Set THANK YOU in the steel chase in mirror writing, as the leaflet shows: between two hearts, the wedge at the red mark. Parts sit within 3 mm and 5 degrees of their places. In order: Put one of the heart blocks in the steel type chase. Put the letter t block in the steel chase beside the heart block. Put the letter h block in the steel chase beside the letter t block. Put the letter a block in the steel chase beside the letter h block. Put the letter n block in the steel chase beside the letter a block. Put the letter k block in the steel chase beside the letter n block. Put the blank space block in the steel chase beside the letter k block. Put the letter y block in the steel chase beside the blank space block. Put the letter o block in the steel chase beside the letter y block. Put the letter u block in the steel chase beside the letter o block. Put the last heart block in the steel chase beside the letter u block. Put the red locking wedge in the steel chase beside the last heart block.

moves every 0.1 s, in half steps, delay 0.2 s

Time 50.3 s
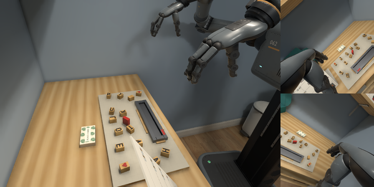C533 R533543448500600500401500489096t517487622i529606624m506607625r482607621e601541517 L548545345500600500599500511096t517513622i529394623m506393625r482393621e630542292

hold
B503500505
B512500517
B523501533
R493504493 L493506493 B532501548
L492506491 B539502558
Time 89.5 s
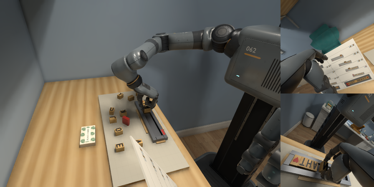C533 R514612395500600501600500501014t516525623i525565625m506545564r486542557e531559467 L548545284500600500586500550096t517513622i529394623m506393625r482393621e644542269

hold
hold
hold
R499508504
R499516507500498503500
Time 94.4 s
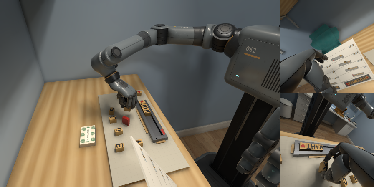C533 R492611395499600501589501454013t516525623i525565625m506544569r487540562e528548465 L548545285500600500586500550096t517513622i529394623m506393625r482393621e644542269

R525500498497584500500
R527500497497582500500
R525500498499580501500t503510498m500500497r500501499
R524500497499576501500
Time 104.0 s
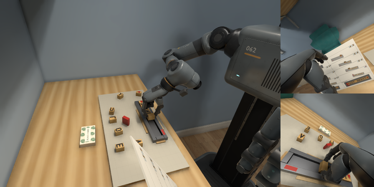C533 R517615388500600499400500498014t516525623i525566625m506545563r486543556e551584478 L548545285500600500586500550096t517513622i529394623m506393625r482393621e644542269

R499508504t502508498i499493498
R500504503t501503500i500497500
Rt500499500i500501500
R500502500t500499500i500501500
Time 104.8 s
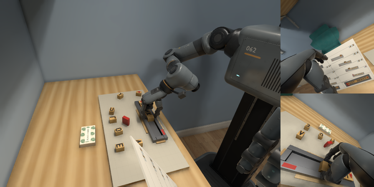C533 R516618389500600499400500498017t516523624i525568625m506545563r486543556e552584480 L548545285500600500586500550096t517513622i529394623m506393625r482393621e644542269

hold
R499498501500502500500i500501500
R495488506501510501500
R488478513503522500500m500499503r500499503
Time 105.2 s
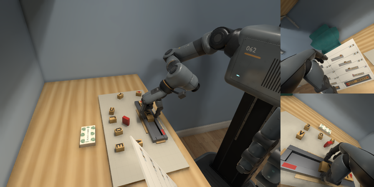C533 R516618389500600499400500498022t516520624i526572625m506545563r486543556e552584480 L548545285500600500586500550096t517513622i529394623m506393625r482393621e644542269

R479474524506538500500m500500506r500498506e483508474
R471476533508554499500m500500506r500498507e471498466
R467486535510560498500m500500506r500499506e434426481
R463496536510564498500m500500505r500499504e410358490
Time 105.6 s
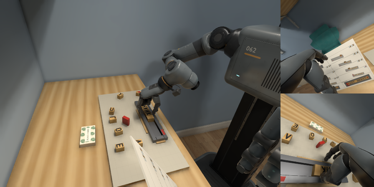C533 R513613393500600502402500520022t516519624i526572625m506544568r487541560e550585477 L548545285500600500586500550096t517513622i529394623m506393625r482393621e644542269

R456498547511572496500t500501500i500501500m500500504r500500503e421344484
R454496552512576495500m500500503r500500502e444370472
R455496551511576494500e464406468
R455496551508576491500e477432472
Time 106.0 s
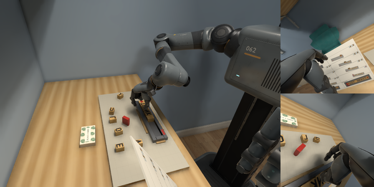C533 R504613403505600508425498566022t516520624i526572625m506544574r487540566e535562473 L548545285500600500586500550096t517513622i529394623m506393625r482393621e644542269

R455498551506578490500e484450475
R455500551506576490500e486462474
R456500549505574488500e489472477
R455498551502574489500e492480479 Le504496498
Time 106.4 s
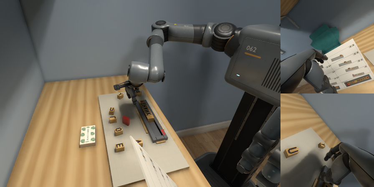C533 R495612414516598508475496597022t516520624i526573625m506544575r487540567e529545467 L548544285500600500587500550096t517513622i529394623m506393625r482393621e644542269

R457500552501574490500e492486479 Le504496498
R458502554499576489500e492492479 Le496506499
R459500549499572489500e491496474
R462500546498566490500e490498472
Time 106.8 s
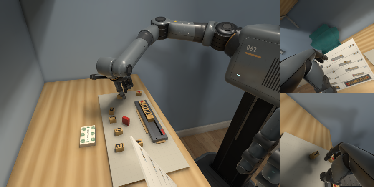C533 R486612425526596497532495595022t516520624i526573625m506544575r487540567e527540462 L548545284500600500586500550096t517513622i529394623m506393625r482393621e644541269

R471504536497550495500e491498476
R480508525497534497500e492500479
R491508513499518499500e496500486
Re500500497
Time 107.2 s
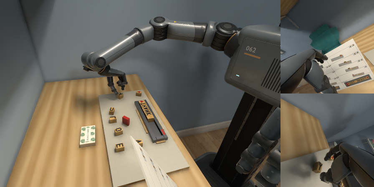C533 R478613433528594482569493572022t516520624i526573625m506544575r487540567e525540456 L548545285500600500586500550096t517513622i529394623m506393625r482393621e644542269

hold
hold
R505508497501498499500
R512516492e500496494
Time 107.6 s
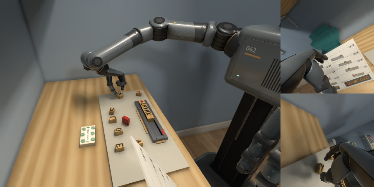C533 R477614434528594480573493568022t516520624i526573625m506544575r487540567e525540455 L548545285500600500586500550096t517513622i529394623m506393625r482393621e644542269

R511522494
R505520497t501503500i500497500
R504516498t500505500i499495500e497500492
R501510501t500505500i499495500e497496492
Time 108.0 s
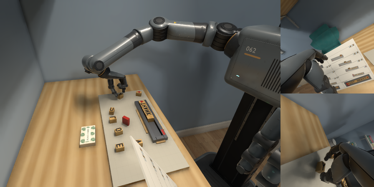C533 R479617433529594481572492569022t516520624i526573625m506544575r487540567e524540454 L548545284500600500586500550096t517513622i529394623m506393625r482393621e643543269

Rt500504500i499494500
R501498499501498501500t500499500i499494500
R505488491501490501500t501503499i500496499e500482497
R510476482500478500500t501508498i499494498m500500497r500500498e501464493
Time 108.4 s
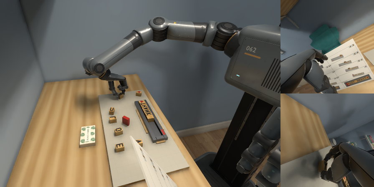C533 R480619433529594481572492569015t516525624i525567625m506544575r487540567e524540453 L548545285500600500586500550096t517513622i529394623m506393625r482393621e644542269

R519464469500462500500t501513497i499492497r500500497e504446490
R530458457500446500500t501511498m500500497r500500497e505434483
R538470448500434500500t502511498i499490497m500500497r500500497e504440477
R542484444500426500500m500500497r500500497e505458483
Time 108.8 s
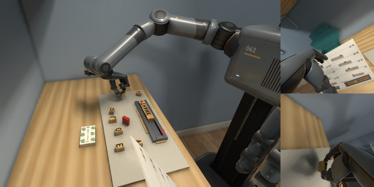C533 R483614428531594488555492583013t516526623i525566625m506544572r487541564e524532451 L548545285500600500586500550096t517513622i529394623m506393625r482393621e643542269

R543494442501424499500m500500497r500500497e505472488
R543500442501426499500e502482486
R543500439499426499500m500500497r500500497e503480484
R544500441499426499500e503480484
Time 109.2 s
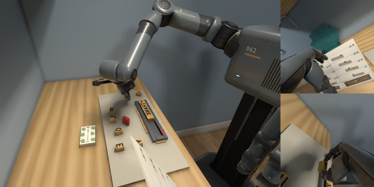C533 R492610416533594508502491600013t516526623i525566625m506544569r487541561e526522448 L548545284500600500586500550096t517513622i529394623m506393625r482393621e643542269

R546500442500424500500m500500497r500501498e503482484
R545500443499424501500e503484484
R545500443499426501500
R545500443500426500500m500501498r500501499
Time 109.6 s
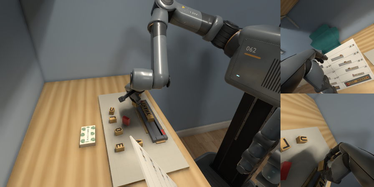C533 R502610404524594525446492584013t516526623i525566625m506544565r487541558e526518444 L548545284500600500586500550096t517513622i529394623m506393625r482393621e643542269

R546502445499426499500
R546500445499426499500
R544500451500430500500
R538504457499440501500
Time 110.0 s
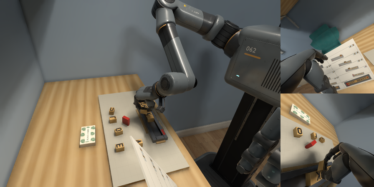C533 R511610391507594533409492541013t516526623i525566625m506545563r487542557e527516441 L548545284500600500586500550096t517513622i529394623m506393625r482393621e643542269

R526508467497454500500
R517512481499470499500
R508508491499486499500
hold
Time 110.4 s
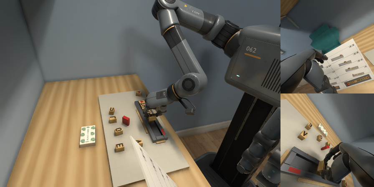C533 R518611383492594533400491500013t516526623i525566625m506545563r486542557e527515439 L548545284500600500586500550096t517513622i529394623m506393625r482393621e643542269

hold
hold
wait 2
R497500500
hold
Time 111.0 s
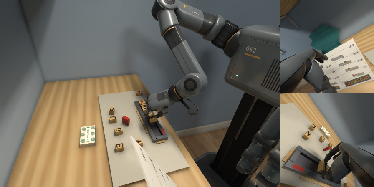C533 R519612382491594532400492496013t516526623i525566625m506545563r487542557e526516439 L548545285500600500586500550096t517513622i529394623m506393625r482393621e643542269

hold
hold
R502508504500500503500
R502514507502500504500
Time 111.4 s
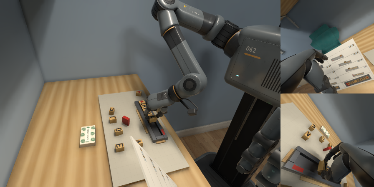C533 R518612382491594532400492497013t516526623i525566625m506545563r486542557e526516439 L548545285500600500586500550096t517513622i529394623m506393625r482393621e643542269

R501516508
R499516504
R499512504
R499508504t502508499i499492498
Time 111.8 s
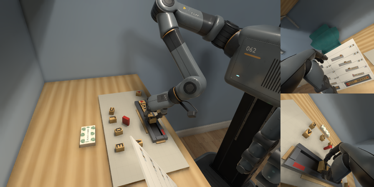C533 R518615383489594533401490497013t516526623i525566625m506545563r486542557e526518438 L548545284500600500586500550096t517513622i529394623m506393625r482393621e643542269

R499504504t501503500i500497500
R499502501t500499500i500501500
Ri500501500
Rt500498500i500502500
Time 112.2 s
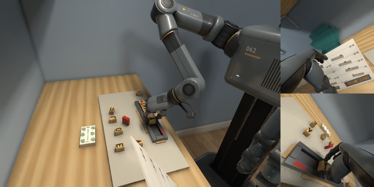C533 R518617384490594533401490496014t516525624i525567625m506545563r486542557e525519438 L548545285500600500586500550096t517513622i529394623m506393625r482393621e643542269

Rt500498500i500502500
Rt500496500i500504500
Rm500499503r500499502
Rt501498500m500500506r500499505
